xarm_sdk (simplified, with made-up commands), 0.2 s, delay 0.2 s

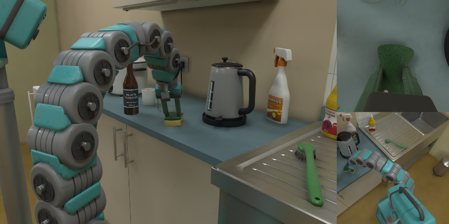R 454 270 802, 32 28 -90, 75 -66 7, 31. Camera -26 -517 1081, 49 83 -27, 86 -50 0
arm.set_servo_cartesian([454.2, 269.6, 802.3, 175.8, -25.0, 50.6])
arm.set_gripper_position(327)

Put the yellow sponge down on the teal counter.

arm.set_servo_cartesian([419.9, 239.7, 801.3, 176.1, -25.1, 50.7])
arm.set_gripper_position(301)
